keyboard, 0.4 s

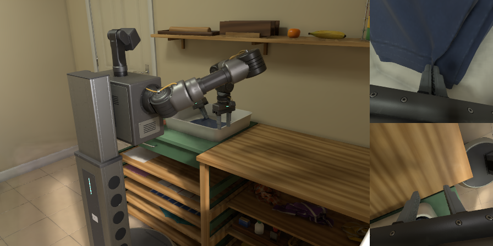R 176 562 1509, 0 100 0, -82 0 -57, 48. L 113 665 1958, 40 89 -21, -58 42 70, 3. Base. Camera 704, -1 34 94, 100 4 0

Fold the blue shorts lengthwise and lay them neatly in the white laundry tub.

L> a2 f1 w2 k2 l2 x1
